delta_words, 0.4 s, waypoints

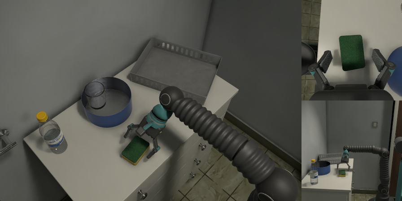R -45 872 448, -49 81 -32, -75 -21 63, 96. Camera 1720, 0 80 60, 100 0 0

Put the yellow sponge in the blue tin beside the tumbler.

R left 9 down 15 near 6 cw 1 close 40
